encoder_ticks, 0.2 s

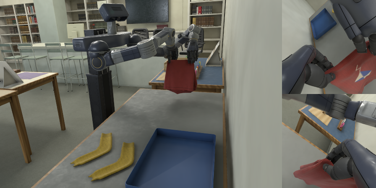R joints -14 104 -82 68 111 -67 -18, 347 248 295, 0 0 -100, -18 98 0, 1, tips 17 42 123, 20 59 127, 3 55 126, -13 49 122, -28 50 109. L joints 54 85 -53 74 107 -104 -51, 487 273 295, 0 0 -100, -19 98 0, 2, tips 14 -34 124, 21 -50 126, 3 -51 126, -13 -47 121, -28 -49 109. Torso joints 549. Base. Camera 937 -1243 599, -47 82 -32, 88 48 -5
1888,3235,1118,2817,3312,1280,1846,1,17,42,123,20,59,127,3,55,126,-13,49,122,-28,50,109,2660,3018,1446,2893,3269,869,1465,2,14,-34,124,21,-50,126,3,-51,126,-13,-47,121,-28,-49,109,549,0,0,2048

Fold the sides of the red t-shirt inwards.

1891,3234,1119,2818,3312,1280,1846,0,20,70,108,19,35,117,4,45,121,-13,48,121,-28,50,109,2658,3019,1446,2893,3269,869,1466,0,20,-69,107,19,-30,116,5,-40,120,-13,-47,121,-28,-50,109,549,-6,25,2048
